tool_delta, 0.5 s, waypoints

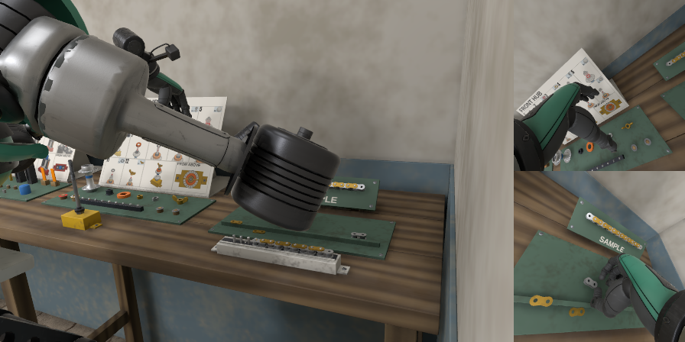R 32 347 817, -1 100 -1, 69 1 73, 7, tips 17 31 107, 18 63 108, 7 43 74, -10 40 66, -21 39 59. L -218 147 989, 0 100 0, -43 0 -90, 96, tips 15 12 123, 21 -106 124, 4 -106 125, -13 -107 122, -28 -104 102. Base. Camera 370, -2 28 96, 100 6 0

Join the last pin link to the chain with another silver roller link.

R510500512499500500501t500500500i500500500m500500500r500500499l500500500 L500500500 B500500500
